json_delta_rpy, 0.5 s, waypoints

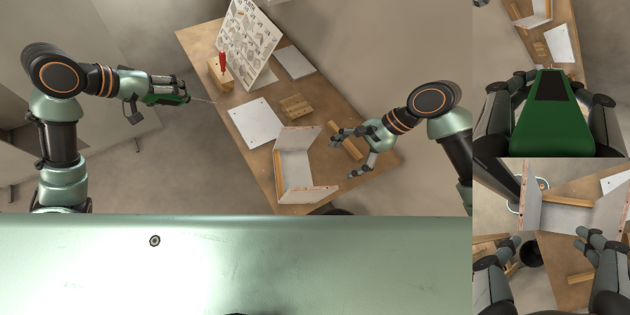R 365 -313 259, -11 35 -93, 97 22 -4, 85, tips 0 -57 146, 12 46 147, -12 44 147. L 469 159 393, 40 -59 -70, 6 78 -62, 35, tips 0 26 145, 12 -26 146, -12 -26 146. Base. Camera 114 0 786, 42 0 -91, 1 -100 0

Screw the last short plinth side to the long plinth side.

{"right": {"position": {"x": -20.3, "y": -16.7, "z": -33.1}, "rotation": {"roll": -9.9, "pitch": -5.5, "yaw": 1.7}, "grip": 0.43, "thumb": {"thumb_x": 0.0, "thumb_y": 18.4, "thumb_z": -0.1}, "index": {"index_x": 0.0, "index_y": -15.3, "index_z": 0.0}, "middle": {"middle_x": 0.0, "middle_y": -14.8, "middle_z": 0.0}}, "left": {"position": {"x": -51.0, "y": -13.0, "z": -77.8}, "rotation": {"roll": -10.1, "pitch": 7.6, "yaw": -17.7}, "grip": 0.16, "thumb": {"thumb_x": 0.0, "thumb_y": -42.1, "thumb_z": -23.1}, "index": {"index_x": 0.0, "index_y": 31.9, "index_z": -12.1}, "middle": {"middle_x": 0.0, "middle_y": 36.9, "middle_z": -18.9}}, "base": {"forward": 0.0, "left": -0.1, "turn_left": 0.0}}
